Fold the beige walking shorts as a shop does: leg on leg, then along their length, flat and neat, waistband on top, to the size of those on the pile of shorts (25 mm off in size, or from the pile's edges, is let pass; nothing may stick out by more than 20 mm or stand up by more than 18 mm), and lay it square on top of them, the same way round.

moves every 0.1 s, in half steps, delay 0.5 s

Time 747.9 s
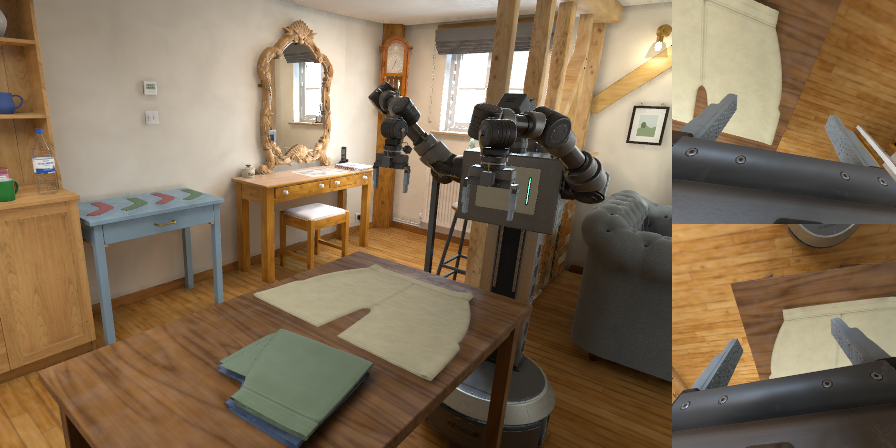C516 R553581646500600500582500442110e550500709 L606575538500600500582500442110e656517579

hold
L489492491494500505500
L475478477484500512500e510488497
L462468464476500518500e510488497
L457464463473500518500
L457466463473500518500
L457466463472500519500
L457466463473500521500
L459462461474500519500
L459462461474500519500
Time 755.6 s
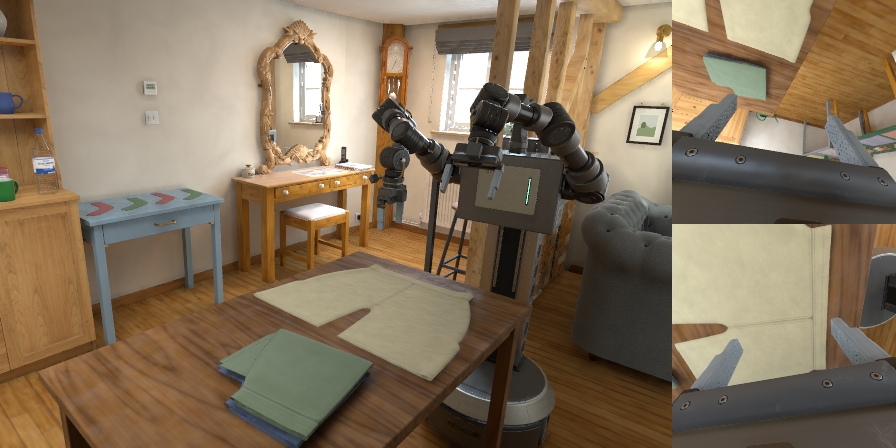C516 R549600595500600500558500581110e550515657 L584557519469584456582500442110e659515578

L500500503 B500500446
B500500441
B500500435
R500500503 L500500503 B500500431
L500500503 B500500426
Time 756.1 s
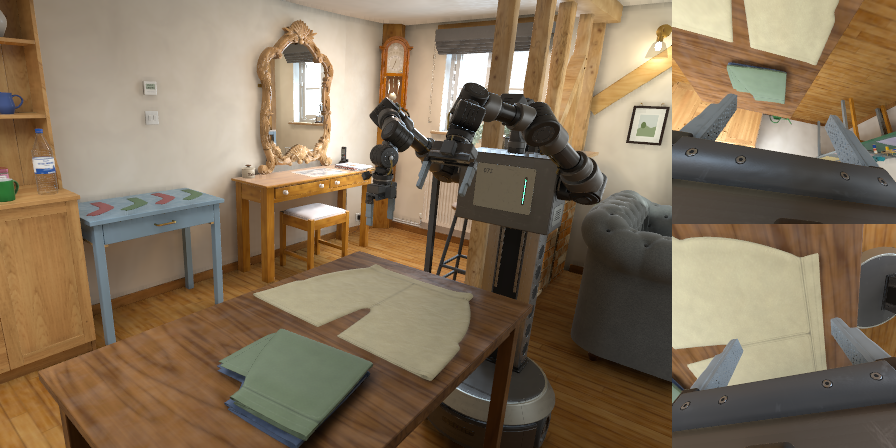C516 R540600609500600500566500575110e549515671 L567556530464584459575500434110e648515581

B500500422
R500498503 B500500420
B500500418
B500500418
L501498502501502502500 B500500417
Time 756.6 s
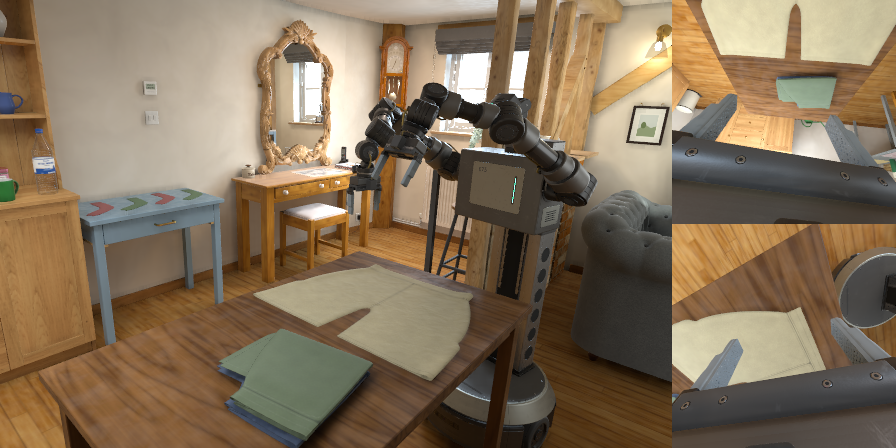C516 R529600643500600500582500558110e551515701 L537557560456584468558500418110e627515591

B500500417
L502498499 B500500418
B500500420
B500500421
B500500425
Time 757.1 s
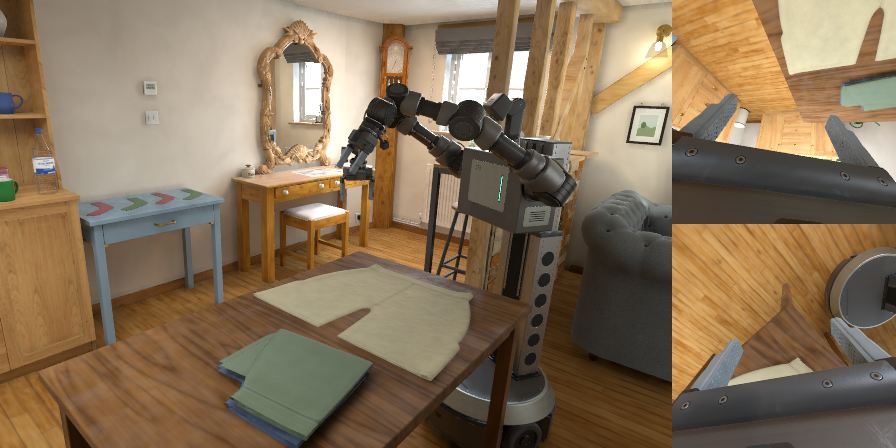C516 R526600691500600500595500530110e564515739 L508557609449584483531500405110e604515611

B500500429
B500500434
B500500438
R500500497 L500498497 B500500444
B500500451
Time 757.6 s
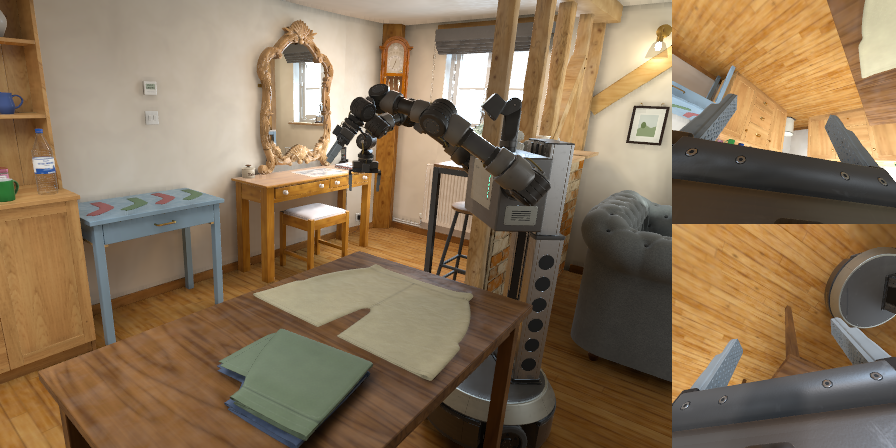C516 R538600737500600500600500500110e589515771 L496557664446584501500500400110e588515636

L499500496 B500500458
L499500496 B500500465
R497498497 B500500471
B500500479
R499500498 L500500497 B500500487
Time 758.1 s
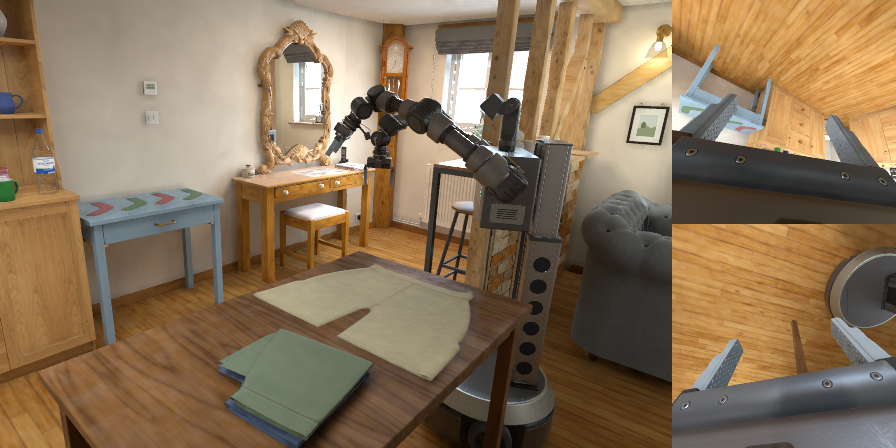C516 R557600770500600500597500476110e615515790 L499557709447584514475500403110e581515660

R500500497 L499500496500498500500
R499500496 B500500499
B500500498
B500500496
B500500495
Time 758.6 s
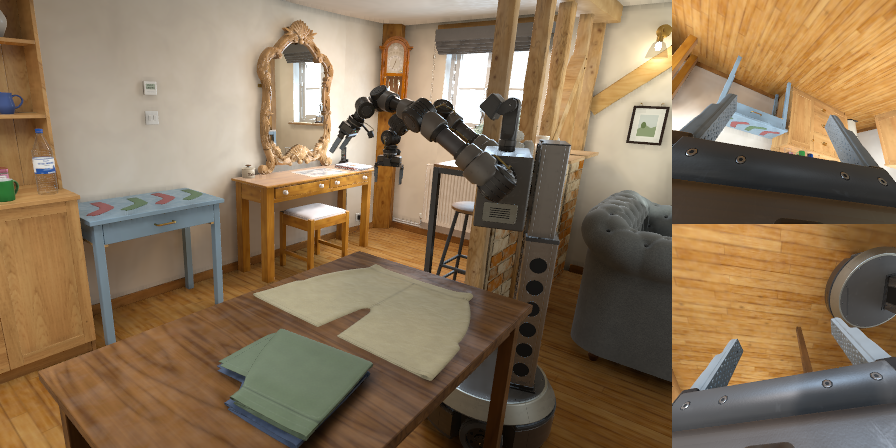C516 R569600784500600500593500464110e629515797 L504556732449584520463500407110e579515672

B500500493
B500500492
B500500490
B500500489
B500500488
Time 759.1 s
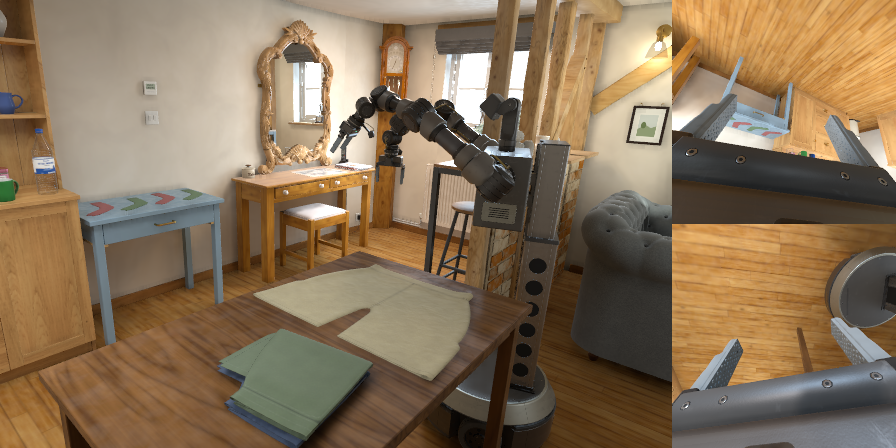C516 R570600785500600500593500462110e631515798 L505557733450584521463500407110e579515673

B500500487
B500500486
B500500485
B500500484
B500500484
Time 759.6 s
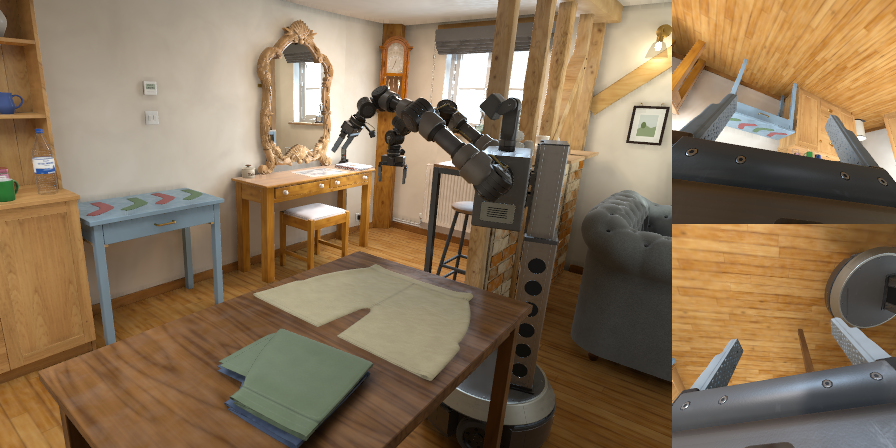C516 R574600789500600500591500459110e635515800 L507557739450584522460500408110e579515677

B500500484
B500500483
B500500482
B500500482
B500500482
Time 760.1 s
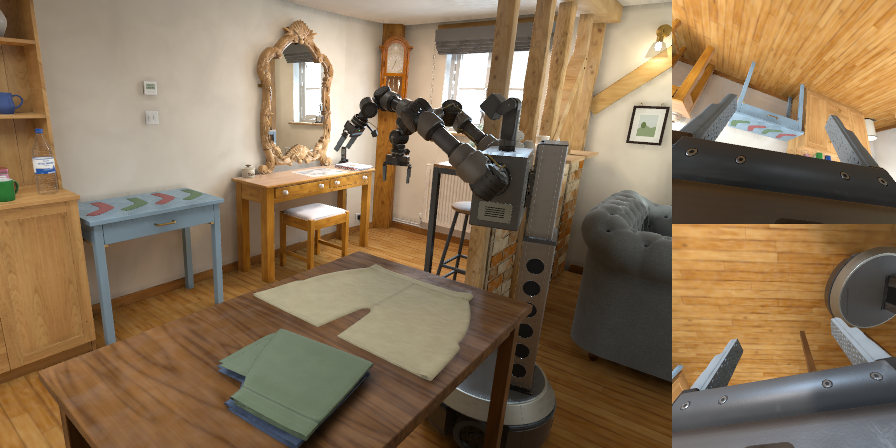C516 R580600794500600500589500454110e642515802 L510557749452584525455500411110e579515682

B500500483
B500500483
B500500483
B500500483
B500500484
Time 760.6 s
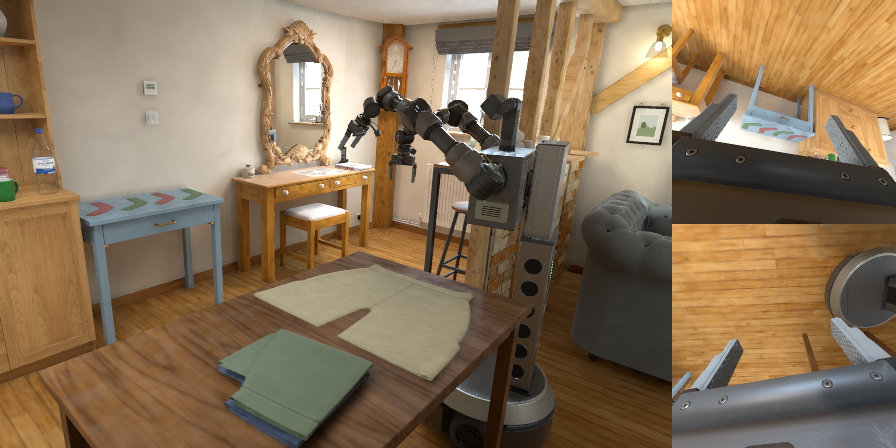C516 R588600801500600500586500449110e650515804 L515557760453584528449500414110e580515689

B500500485
B500500486
B500500488
B500500489
B500500489
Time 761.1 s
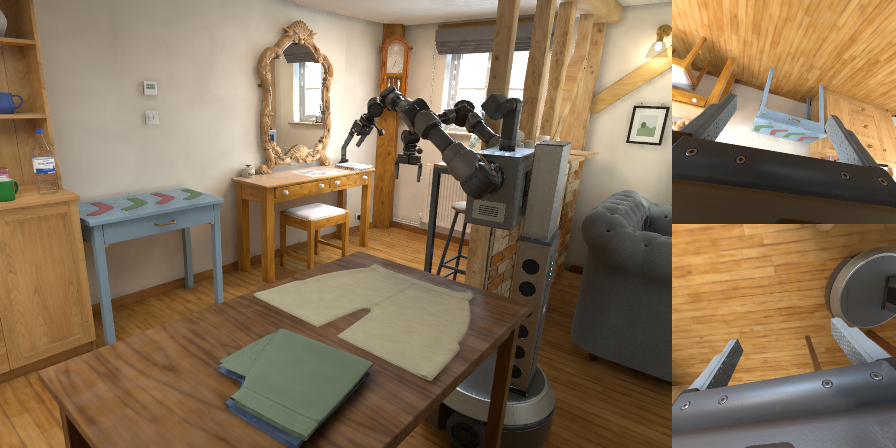C516 R596600806500600500582500443110e658515806 L521557770455584531444500417110e581515695

B500500490
B500500492
B500500494
B500500495
hold
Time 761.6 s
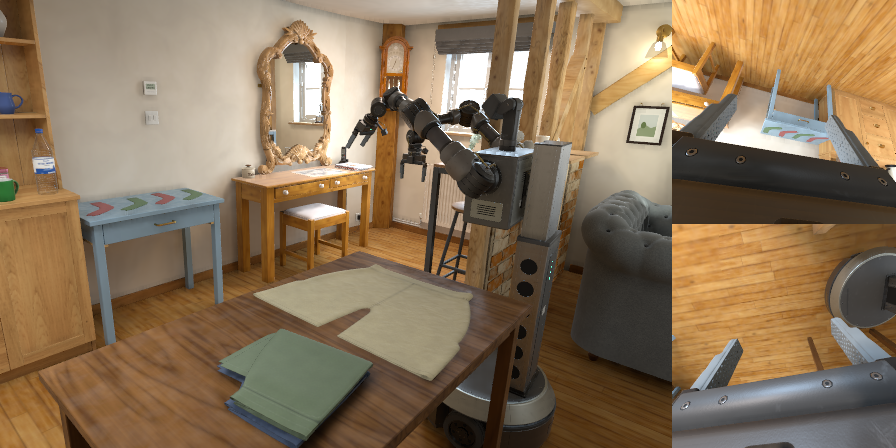C516 R603600810500600500580500440110e665515807 L526557777457584533440500420110e582515700

B500500498
hold
hold
hold
hold
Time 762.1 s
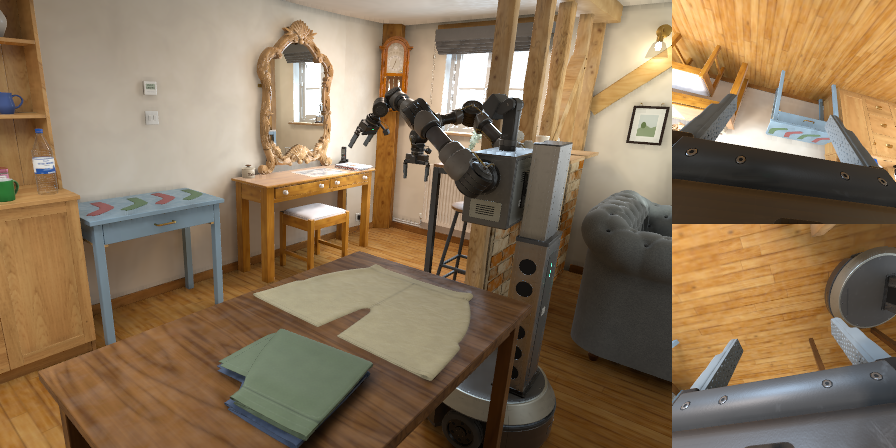C516 R607600813500600500578500437110e669515807 L529557782458584534437500422110e583515703

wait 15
B503500500
B510500501
B518500502
B525500503
B532500504
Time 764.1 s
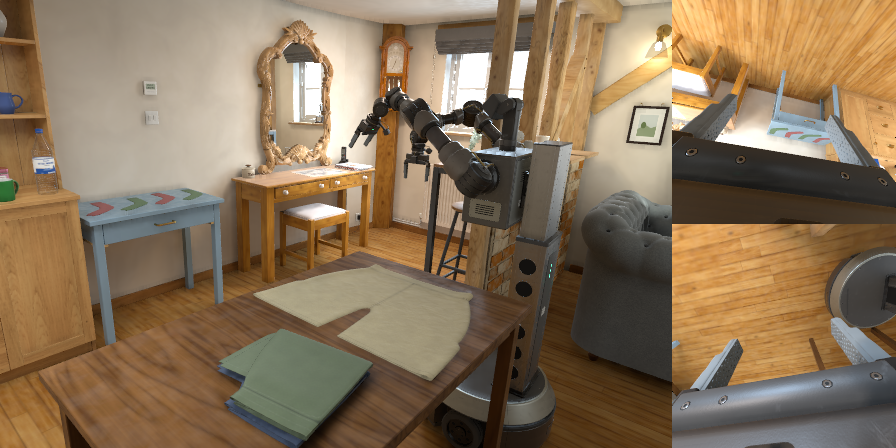C516 R608600813500600500577500437110e669515807 L529557783458584535437500422110e583515703

B539500505
B545500505
B550500506
B556500507
B561501507
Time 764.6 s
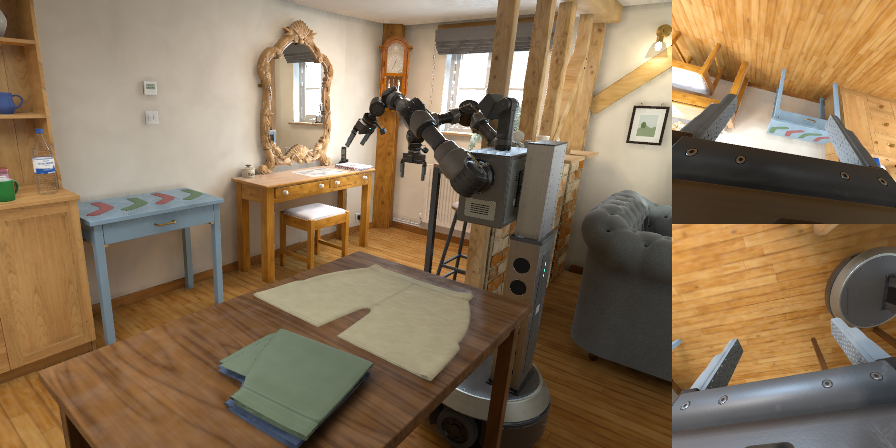C516 R602600817500600500578500437110e663515812 L524556786458584534437500422110e577515707

B565501507
B568500506
B570500506
B569501508
B570501509
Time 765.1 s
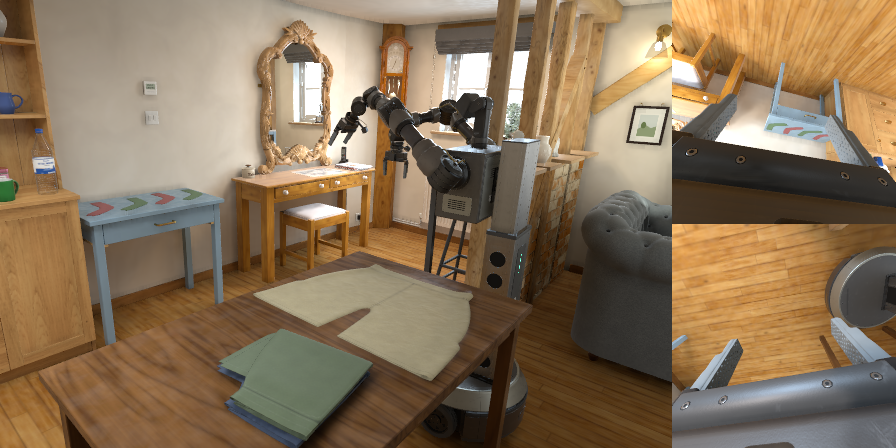C516 R580600831500600500579500439110e641515827 L502556799457584534439500421110e557515721

B571501507
B569500506
B568500507
B564501507
B560501508
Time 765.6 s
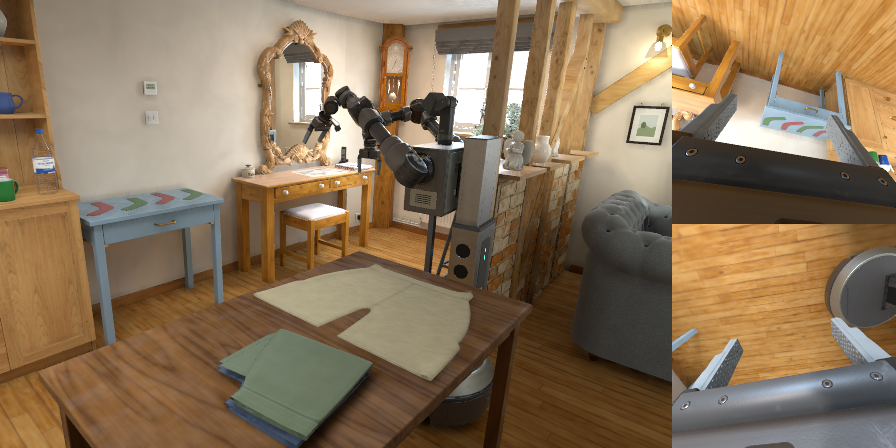C516 R546601851500600500581500441110e608515849 L470557817456584532441500419110e527515740

B556500505
B552500504
B547500505
B539500505
B532500504
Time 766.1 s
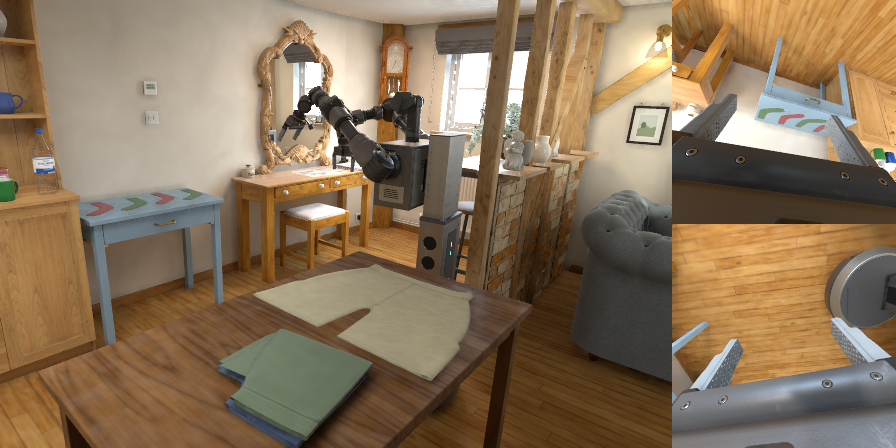C516 R512601871500600500582500443110e573515870 L436557835455584531444500417110e496515759

B526500503
B519500502
B510500501
B504500502
B504500505
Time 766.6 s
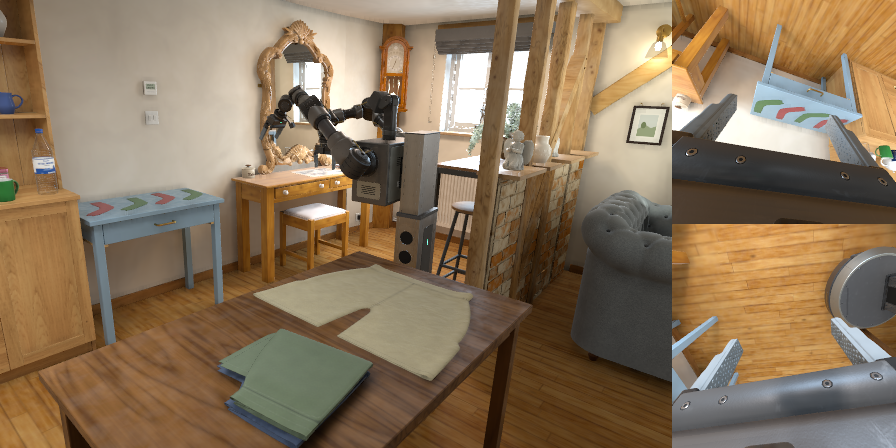C516 R487601884500600500583500445110e549515884 L412557847455584530445500416110e473515772

B509500511
B515500519
B521501527
R493504501 L492506499 B527501534
B532501539
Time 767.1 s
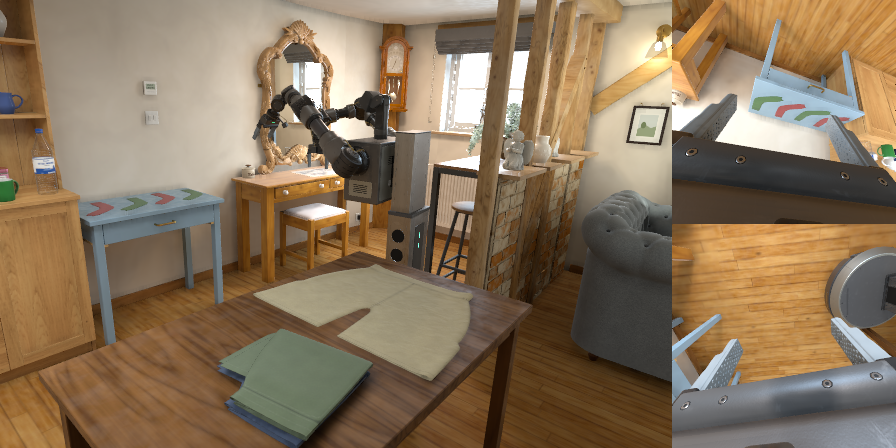C516 R478601888500600500584500445110e540515889 L404557850455584530446500416110e466515776

R497498497 B536502544
B541502552
L496500498 B546503556
R496502498 L495502497 B550503562
B554503566
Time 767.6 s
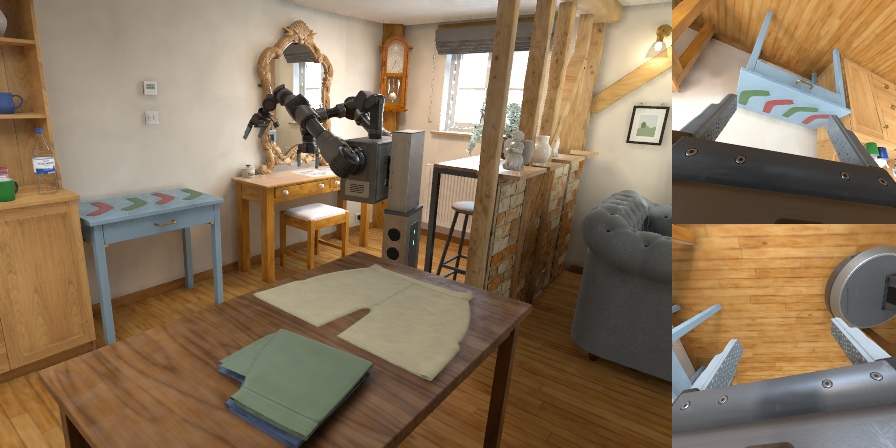C516 R461600885500600500588500452110e522515891 L390557841452584526453500412110e457515773

B557504570
B560504575
R499500496 L499500496 B562505578
B563505578
B565505580
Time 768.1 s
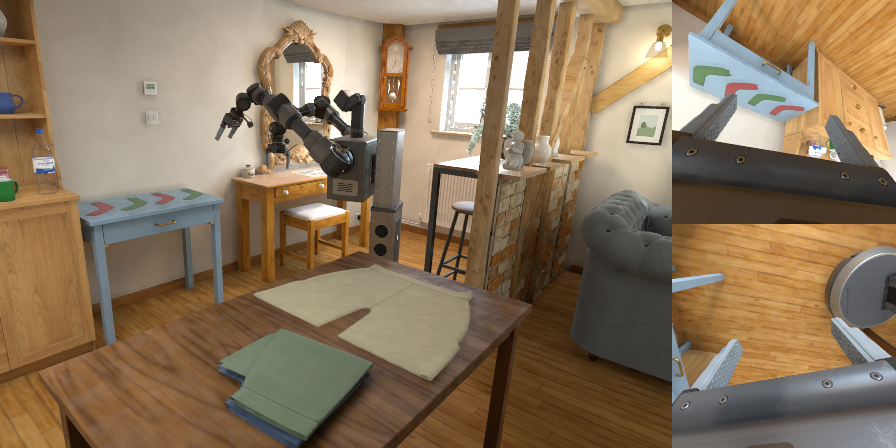C516 R417600872500600500596500471110e476515890 L357556814448584516472500404110e436514761

L503498497 B567505582
B567506583
B567506584
B566506581
B566506579
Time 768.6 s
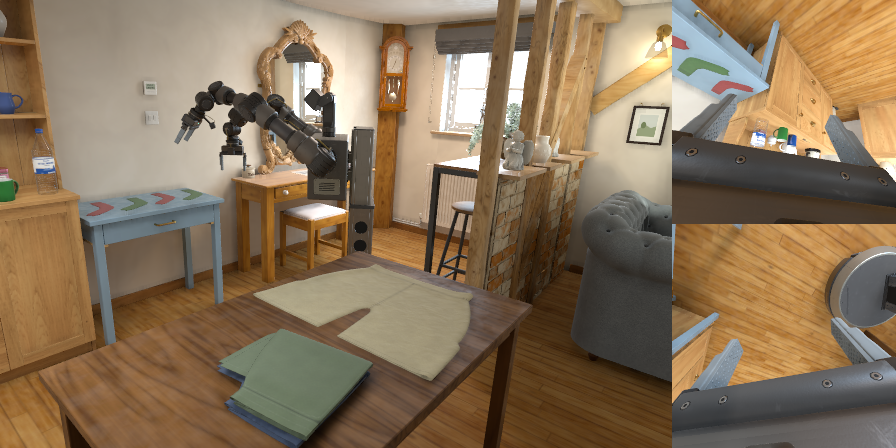C516 R361601839500600500600500500110e413516873 L320557766446584500500500400110e411514737

B564505578
B560505573
B558505572
B557505570
B552504563
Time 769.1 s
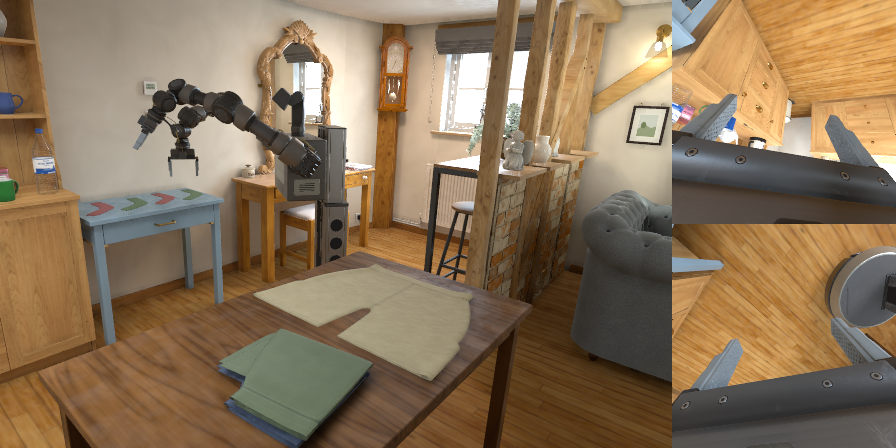C516 R314601785500600500595500531110e352516834 L297557703448584483531500405110e393514705

B548504557
L501498504 B544503551
R502496506 B540503545
B534502539
B529502532
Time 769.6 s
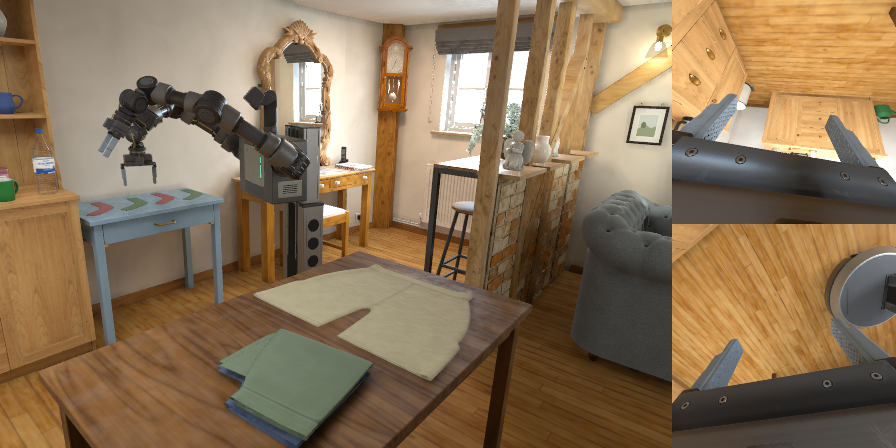C516 R287601726500600500582500557110e309516783 L295556642455584469557500418110e386514671

R503498503 B524501524
L502496506 B519501517
R501496507 L498496510 B513501513
B507501506
B505501502
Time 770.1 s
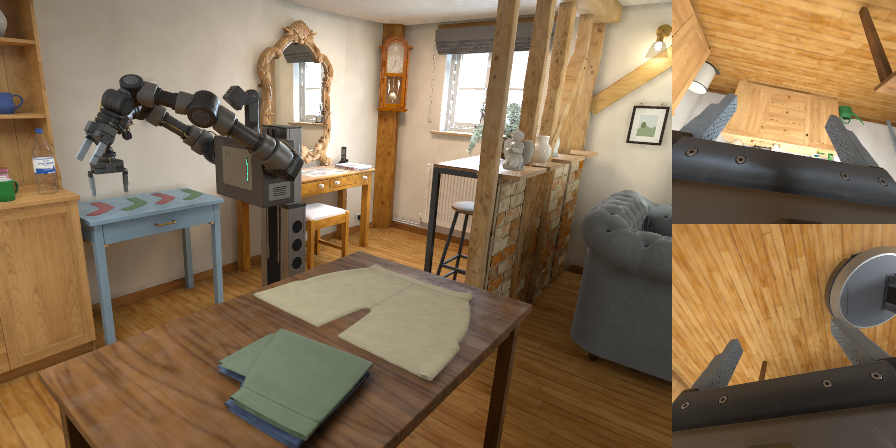C516 R279601679500600500568500573110e289516740 L304557599463584460573500432110e387514647

L503496503 B513501501
R500500500 B527501501
B538500496
B538500491
B528500491
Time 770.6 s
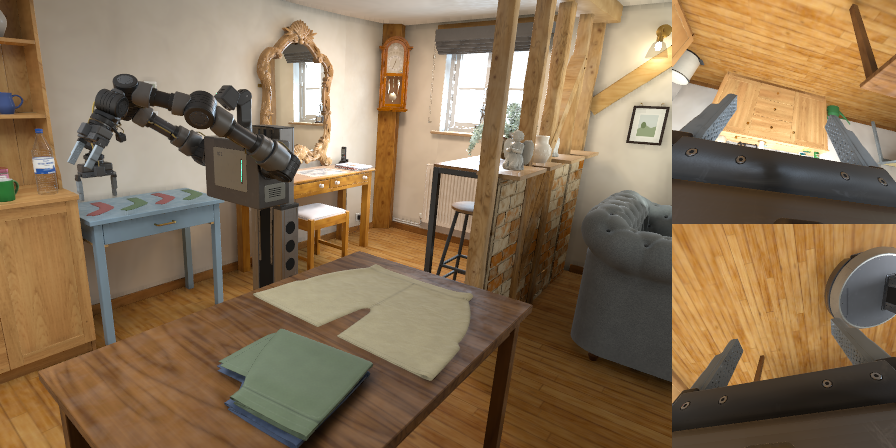C516 R278601663500600500563500577110e283515725 L307557585466584458578500437110e387515639

B513500492
B504500498
B506500514
B512500529
R504500489 L509506489 B517500538
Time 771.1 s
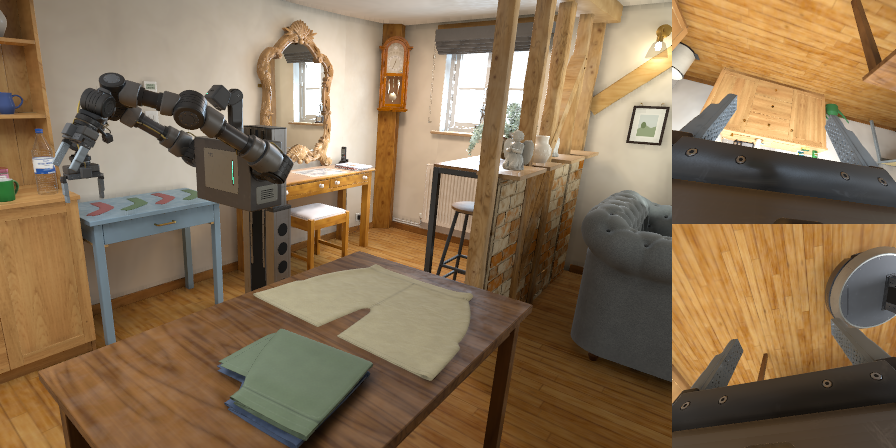C516 R270601649500600500562500579110e275515711 L301557571466584458579501439110e380515627

B522501544
B527501549
R500500500 B530501555
L508486512 B533501563
L511492504 B534502569
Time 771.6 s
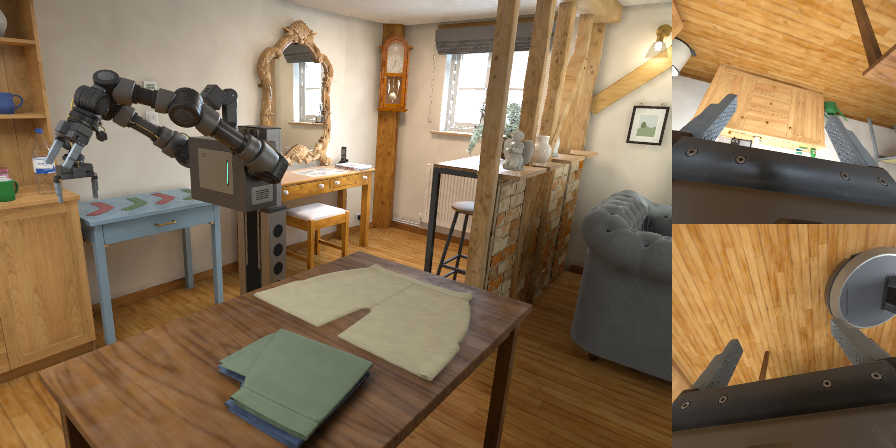C516 R270598644499600498559502580110e271515704 L304553568467583455581500441110e380514622

R503502495 B536502575
R501506492 B537502576
B538502577
B538502579
B537503578
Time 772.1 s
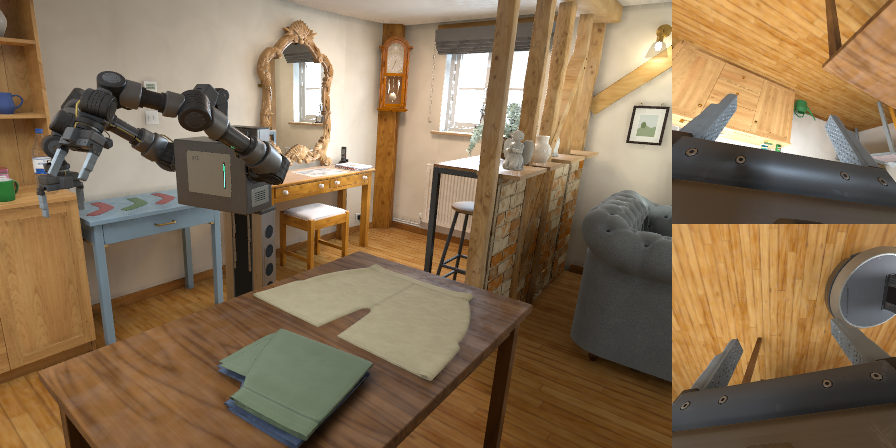C516 R281600602500600500541500591110e271516662 L330556535478584450591500459110e393515606

B535502574
B533502569
B531502563
B527502557
L498496504 B523501548
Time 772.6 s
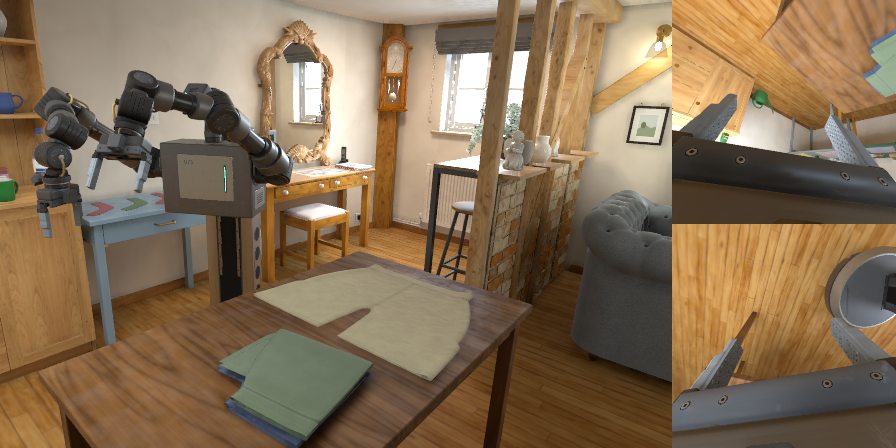C516 R311601553500600500513500599110e283516608 L378557503493584446599500488110e418514590

B519501539
R497498503 B514501531
L496498501 B509501521
R495498504 B504501511
R495498504 L494498502
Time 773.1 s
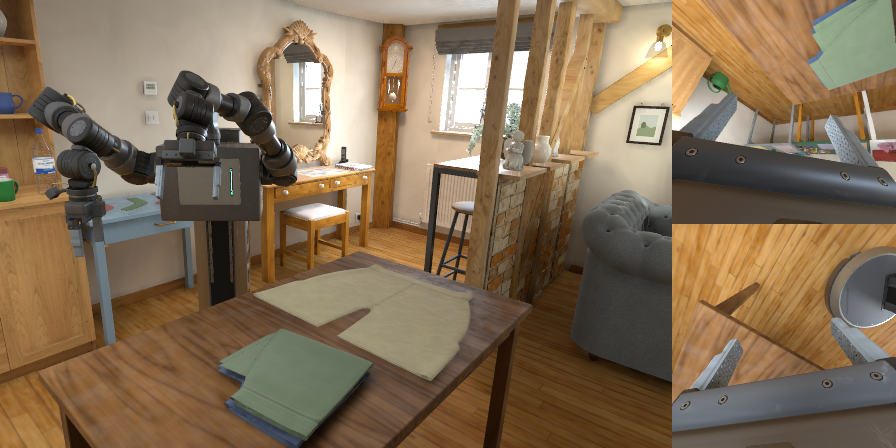C516 R347601520500600500488500599110e307516567 L425557488507584446599500513110e441514583

hold
L497498503
hold
hold
hold
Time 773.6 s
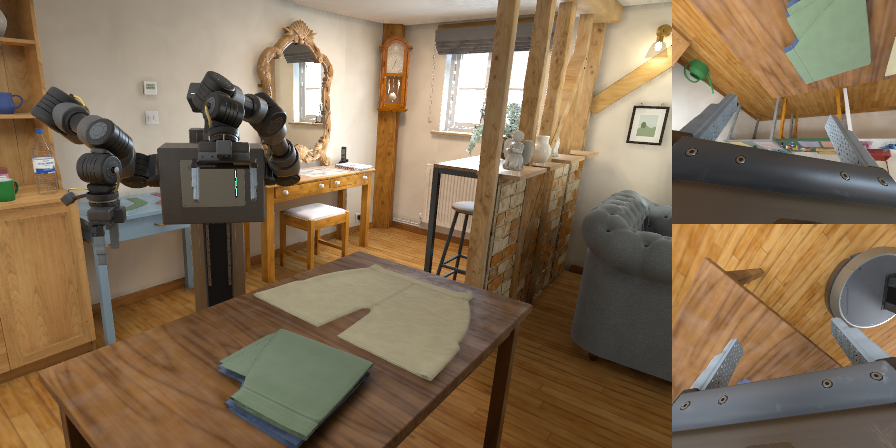C516 R363601510500600500478500598110e318516553 L443557486512584447598501522110e450515582

hold
hold
hold
hold
B501500502
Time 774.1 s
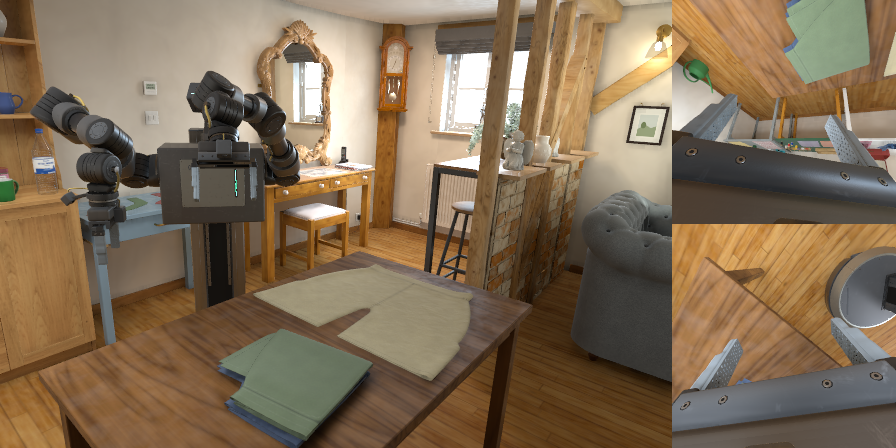C516 R363600511500600500478500598110e318516553 L443557486512584447597500523110e450515582

B503500509
B506500520
R504500499 L504502499 B509500532
L509502498 B513500541
B516501551
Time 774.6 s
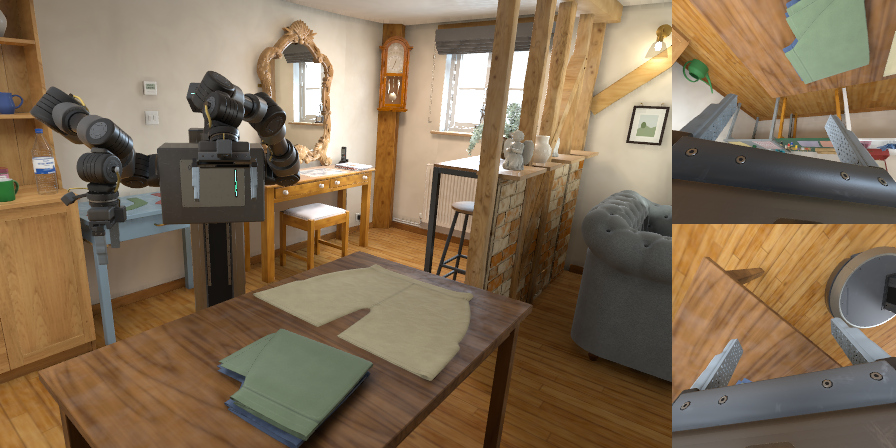C516 R363600511500600500478500598110e318516553 L443557486512584447597500523110e450515582

R504500499 L506500500 B519501558
B520501565
B522501569
B522501573
B523502576
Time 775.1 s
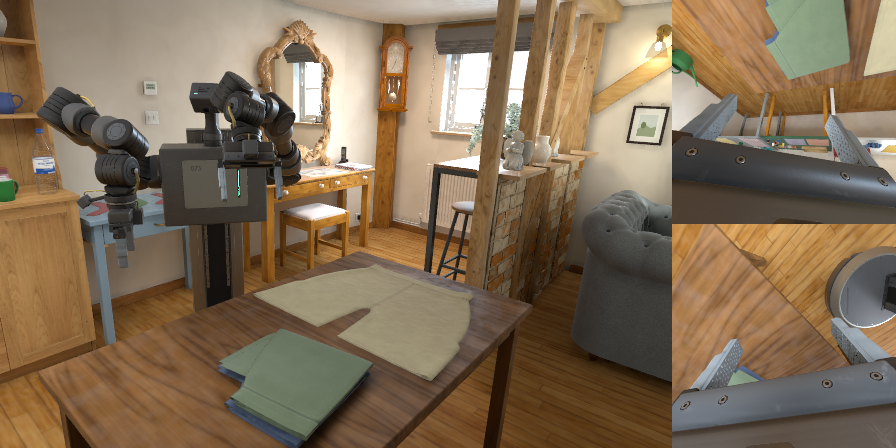C516 R379600505500600500468500595110e330516542 L461556489518584448595500532110e459515585

R501500502 B522502576
B521502573
B519501565
B518501560
B516501553
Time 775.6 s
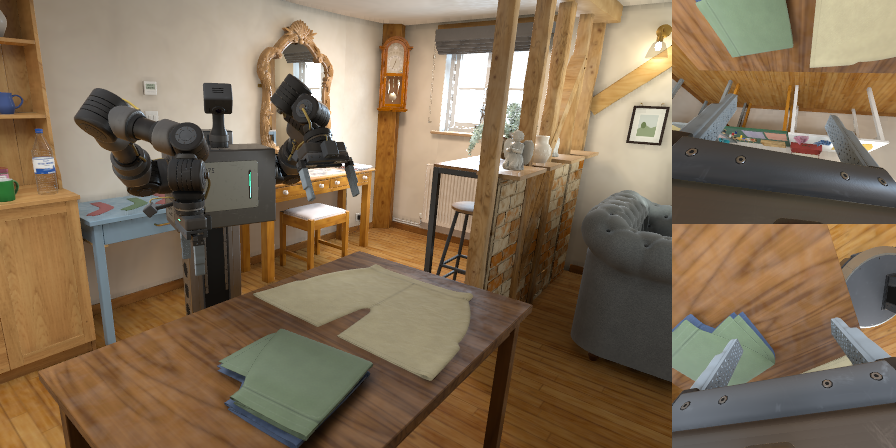C516 R424600497500600500445500584110e367516521 L508556502530584454583500555110e481514594

B512501543
R497498500 L497500500 B509501533
B505501522
R494498500 B503501510
R493500498 L493498495 B507501504
